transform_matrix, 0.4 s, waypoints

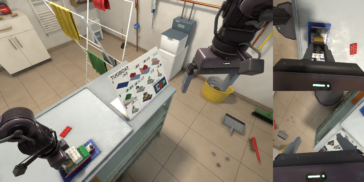R 386 -217 424, 0 0 -100, 0 100 0, 110. L 287 293 113, 0 0 -100, 73 69 0, 30. Base. Camera 132 -3 705, 66 -3 -75, -4 -100 0
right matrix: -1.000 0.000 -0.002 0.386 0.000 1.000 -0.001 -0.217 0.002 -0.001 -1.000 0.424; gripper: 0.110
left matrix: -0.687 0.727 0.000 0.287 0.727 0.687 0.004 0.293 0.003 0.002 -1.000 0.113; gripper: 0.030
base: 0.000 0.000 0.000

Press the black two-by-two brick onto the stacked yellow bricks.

right matrix: -1.000 0.000 -0.002 0.387 0.000 1.000 -0.002 -0.216 0.002 -0.002 -1.000 0.424
left matrix: -0.687 0.727 -0.001 0.288 0.727 0.687 0.003 0.293 0.003 0.002 -1.000 0.113; gripper: 0.067
